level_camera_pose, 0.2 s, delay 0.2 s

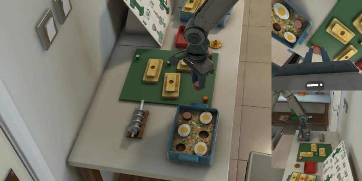R 92 954 927, 0 100 0, -49 0 87, 29. Base. Camera 1047, -9 72 69, 99 13 0
R523738482500600500451500587029 B500500500

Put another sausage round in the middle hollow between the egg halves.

R523739457500600500451500587028
